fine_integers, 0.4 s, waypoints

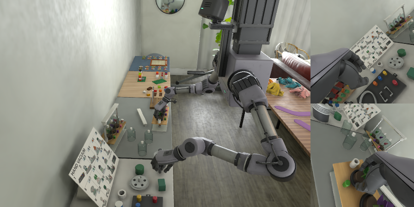R 426 -487 101, 1 -2 -100, 81 58 0, 34, tips 14 22 125, 23 71 125, 5 71 125, -12 42 57, -28 40 53. L 399 350 323, 16 -5 -99, -95 25 -17, 23, tips 15 -28 124, 22 -66 125, 5 -66 125, -11 -40 66, -27 -38 60. Base. Camera 399 1171 1092, 4 -89 -46, -100 -5 1
42565,-48682,10066,14307,27765,-132,3357,1414,2232,12458,2266,7124,12508,500,7056,12536,-1164,4170,5737,-2759,3958,5279,39929,35031,32259,-18490,24022,-2087,2346,1506,-2763,12421,2218,-6612,12511,500,-6606,12538,-1130,-4003,6589,-2703,-3757,5967,0,0,0

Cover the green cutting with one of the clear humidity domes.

42566,-48685,10267,14308,27765,-135,3970,1507,1918,12450,2260,7453,12508,500,7429,12531,-1164,4071,6237,-2759,3858,5679,39947,35014,32246,-18490,24021,-2088,2357,1512,-2792,12423,2177,-6533,12511,500,-6587,12537,-1134,-4001,6598,-2706,-3755,5976,23,3,1
